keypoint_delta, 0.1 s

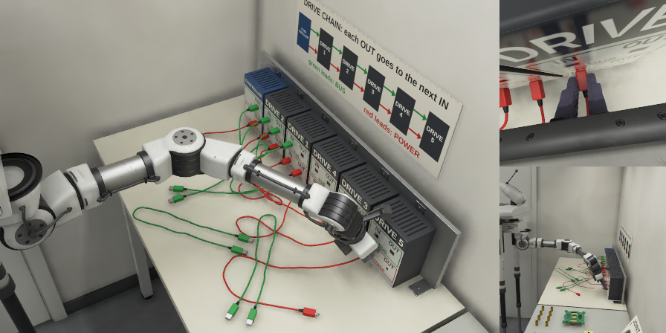R 286 997 790, 43 87 23, 47 0 -88, 14. Base. Camera 1053, 1 68 74, 100 -1 0

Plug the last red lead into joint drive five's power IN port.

R500500500506500488494500512
